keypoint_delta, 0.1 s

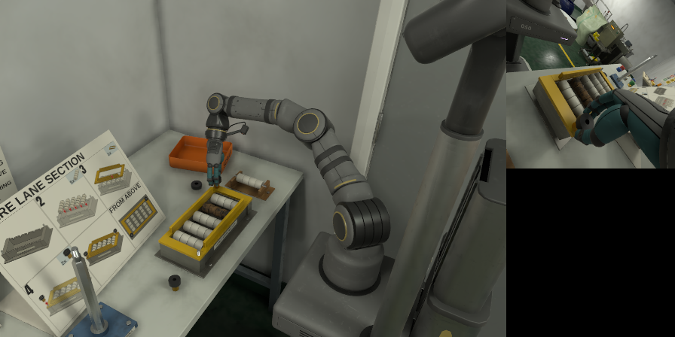R -90 731 972, 0 100 0, -21 0 -98, 27, tips 14 19 105, 21 58 106, 6 59 105. Base. Camera 1582, 2 58 82, 100 -3 0

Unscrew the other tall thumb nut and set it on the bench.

R501499500526500498473500504t500495500i500505500m500504500 B500500500
